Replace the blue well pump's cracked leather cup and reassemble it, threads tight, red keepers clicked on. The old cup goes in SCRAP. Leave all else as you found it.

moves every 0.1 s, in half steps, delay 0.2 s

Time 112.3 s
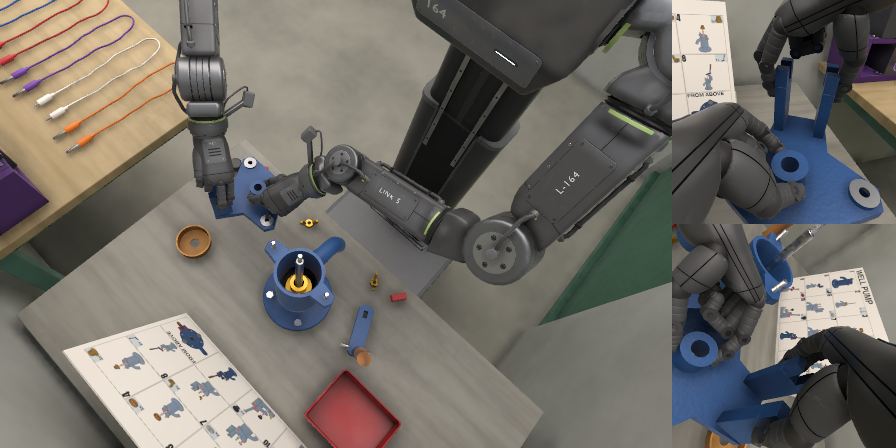C567 R464696348481598493533500406053t512507605i519573605m504573605r491536547l482535543e464621438 L482707354447572545565500576012t511477603i512440605m505462552r491464547l482465543e575649310

Le503510515
hold
hold
hold
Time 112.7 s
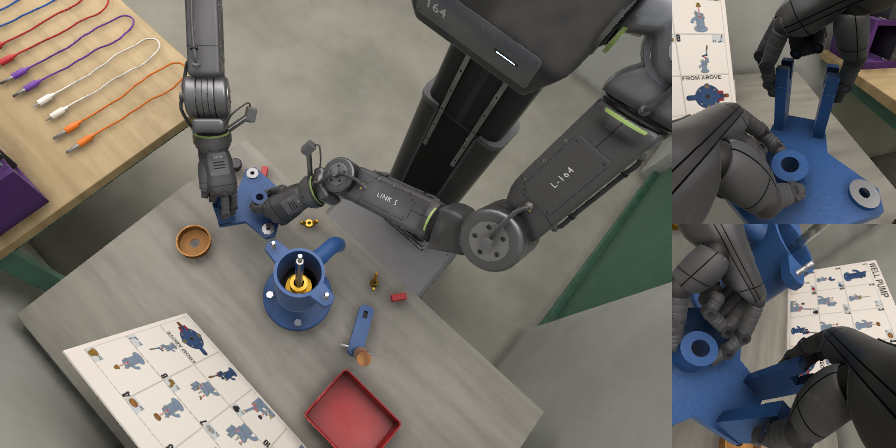C567 R464703348481598493533500405053t512507605i519573605m504573605r491536547l482535543e465623437 L482714354448572545565500576012t511477603i512440605m505462552r491464547l482465543e576651313

L504496499
R506504499e496506497 L504504499t511459475i511545472e499508496
R506520499e496522497 L504520499e499524496
R506540499e497540495 L504540499e498540498
R504554499e499554494 L503556496e498552502
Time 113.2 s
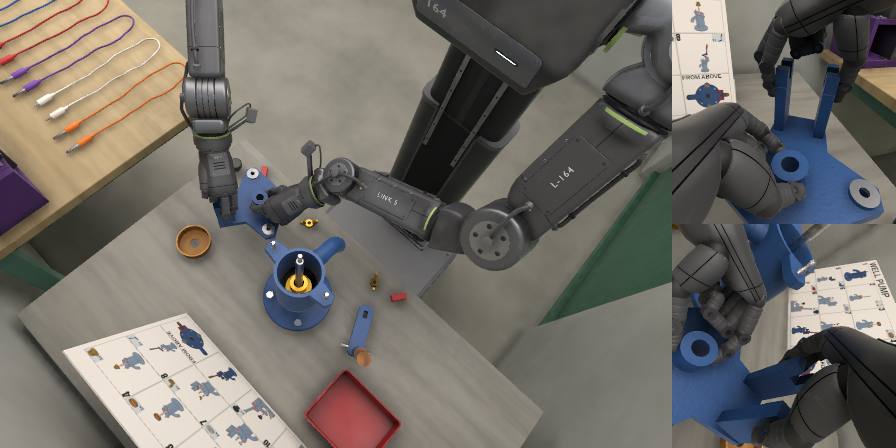C567 R464704348480598493533500406053t512507605i519573605m504573605r491536547l482535543e465624437 L482715354448572545565500576013t512477604i512440605m505462552r491464547l482465543e576652313

R504560499e501560494 L503560496e499556504
R504558501e501558496 L504558499e500556502
R504554501e498556498 L504554499e500554500
R506550501e498554498 L504550499e498554498
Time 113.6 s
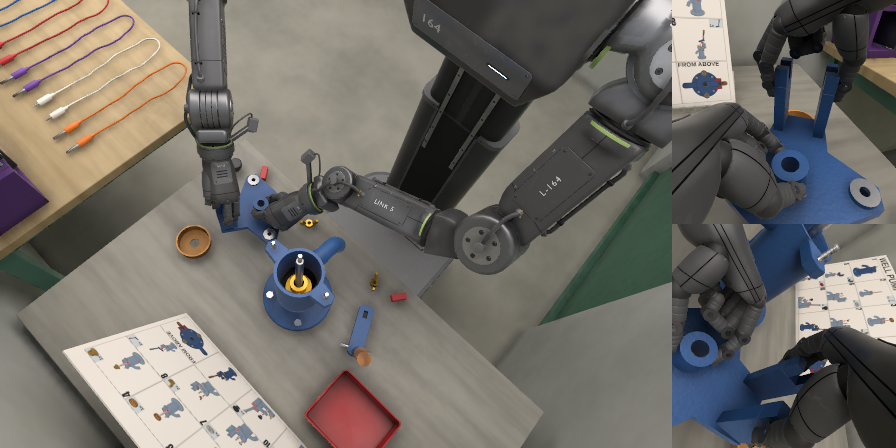C567 R464713348481598493533500406053t512507605i519573605m504573605r491536547l482535543e465633436 L482724353448572545565500576013t512477604i512440605m505462552r491464547l482465543e576661314

R506544499e498552500 L505544497e499552494
R504530499e496542501 L505530497e500544488
Le497528493
hold
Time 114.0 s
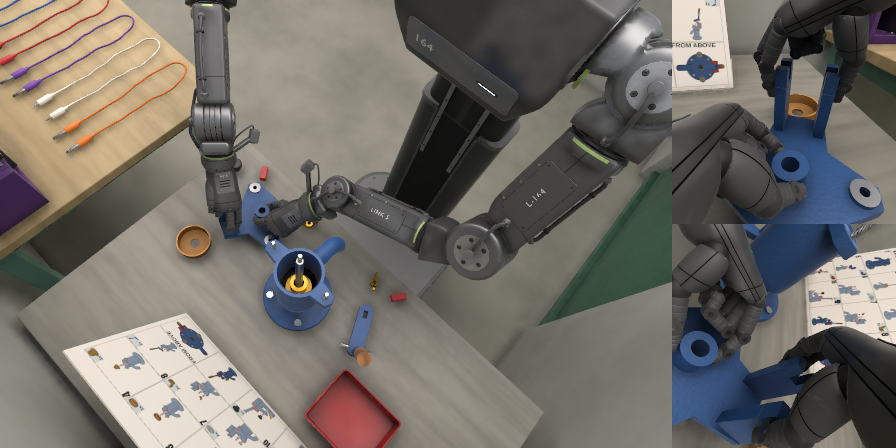C567 R465722348481598493533500406053t512507605i519573605m504573605r491536547l482535543e465642436 L482733354448572545565500576013t512477604i512440605m505462552r491464547l482465543e576670314

hold
hold
R506498499 L504498499
R506500499500498500500 L505502497
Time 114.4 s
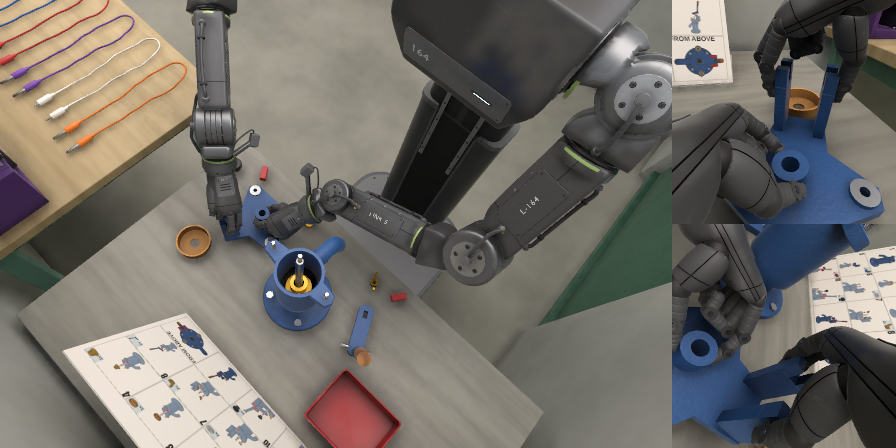C567 R464724348480598493533500406053t512507605i519573605m505573605r491536547l482535543e465643437 L482734354448572545565500576013t512477604i512440605m505462552r491464547l482465543e576671313

R506506499 L505506497502498500500
R506510499 L506510499
R506512499502498500500 L506512499502498498500
R508514499502498498500 L508512499
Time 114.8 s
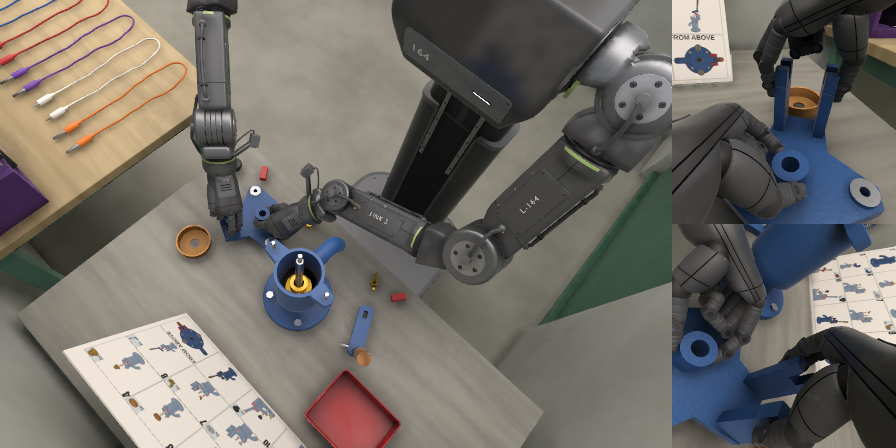C567 R465725348481598493533500406053t512507605i519573605m505573605r491536547l482535543e465644436 L482736354448572545565500576013t512477604i512440605m505462552r491464547l482465543e576672314

R508510499 L506510499
R506510499t501539490i499478497m500479495 L506510501t508467484i508537482
Rt500514499i500492500m500493499 Lt503488497i502514497
Rt500499500i500501500m500501500 L504500499500498500500t500501500i500499500
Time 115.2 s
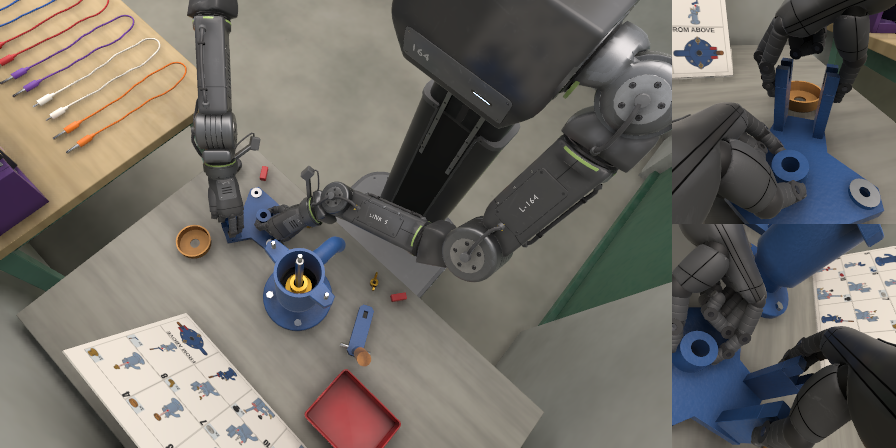C567 R465728348482598493534500406053t512507605i519573605m504573605r491536547l482535543e465645435 L482738354448572546565499576013t512477604i512440605m505462552r491464547l482465543e576672315

R504492499t500499500m500501500 L504494499i500498500
Rt500499500i500502500m500502500 L504494499t501501500i500497500
Rt500499500i500502500m500502500 L504496499i500498500
Rt500496499i500506500m500505500r500499501l500500501 Lt501506500i500494500m500500502r500501501l500500501
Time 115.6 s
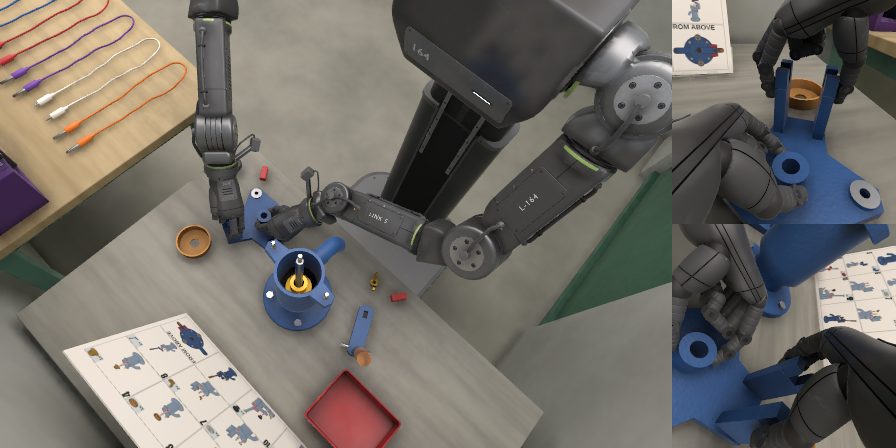C567 R465728348482598493534500406058t512504605i519574605m505574605r491536547l482535543e465645435 L482738354448572545565499576016t512480604i512439605m505462552r491464547l482465543e576672316

Rt501489499i500511500m500510500r500499504l500499503 Lt500512500i500490500m500501505r500500503l501502502
Rt501487499i500512499m500513500r500499503 Lt500511500i500492500m500502506r500502505l500502504
Rt501488499r500499505l501498503 Lt500507500i501497500m500501506r500501503l500501503
Rt500495499r500499504l501499503 Lt500502500m500500505r501502503l500500502
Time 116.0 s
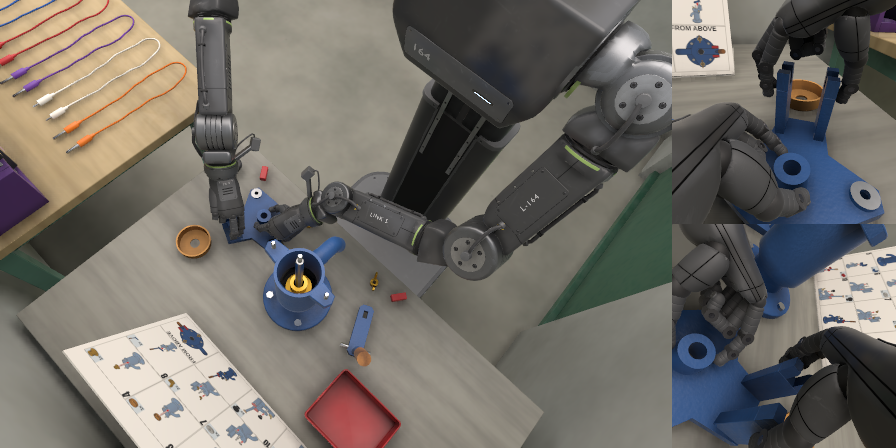C567 R465728348482598494534500406073t512497604i519584606m505582606r491535549l482534545e465645434 L483738354448572545564499576027t512487604i512431605m505463556r491464549l482466544e576672315

Rr500499504 Lr500501503l501500501
Rm501501500r500500502 Li500501500r500501503l501500501
Rr500500502l500500501 Lm500500501l500500501
Rl500500501 Lr500500502l500500501
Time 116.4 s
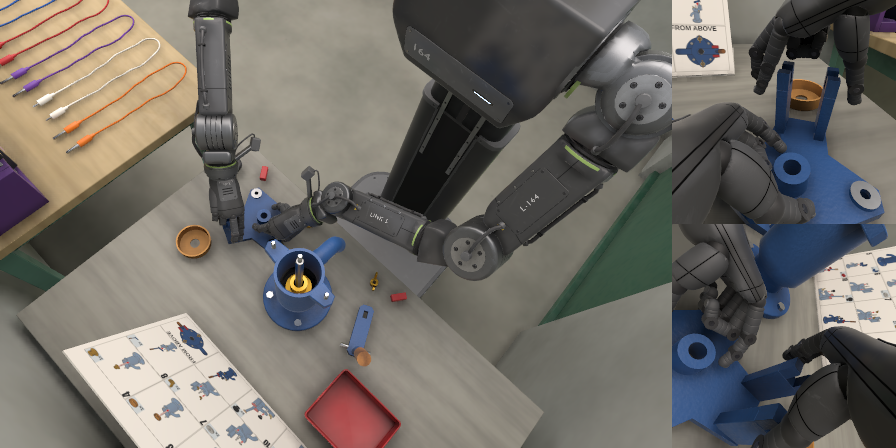C567 R465728348482598494534500406080t513489603i519588605m505589605r492534555l482533549e465645434 L483738354448572545564499576032t512491604i513430605m505464562r492467554l482467547e577672315

Rl500500501 Ll500500501
Ll500500501
Ll500500501
Ll500500501
Ll501500501
R502494500 L504494499
R502488500 L505488497
R502474500 L509476494e502492476
R504460501 L512462492e504488466
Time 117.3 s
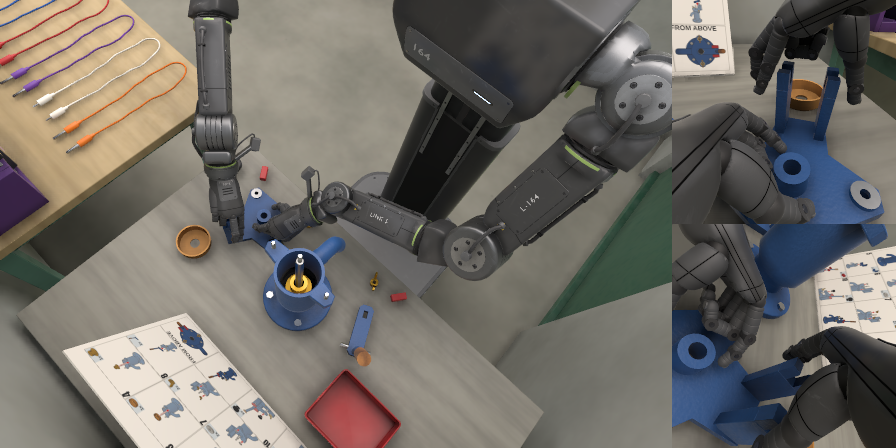C567 R465727348482598494534500406080t513489603i519589605m506590605r492534556l482533550e465644435 L483738354448572545564499576031t512491604i513430605m505464562r492467556l482467550e577672315

R504446499500500498500 L514444488498498500500e508484459
R504438501501500496500 L516426489496492497500e508482457
R504436499500502490500 L514408490491484496500e500482465
R504438501499506482500 L513390494483474493500e489484480
